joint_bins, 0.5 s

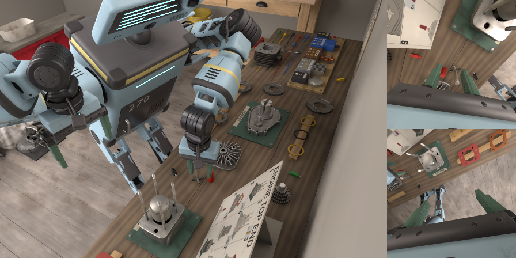R joints 14 110 52 124 -52 106 -128, 318 -343 345, 0 0 -100, 0 -100 0, 110. L joints 145 -8 -119 88 -58 62 18, 433 -87 113, -1 1 -100, -89 -46 0, 46. Torso joints 390. Base. Camera 830 -496 800, -53 52 -67, 73 68 -5

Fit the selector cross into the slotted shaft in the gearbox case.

128 128 128 128 128 128 128 255 128 129 127 132 126 125 132 107 128 128 128 128
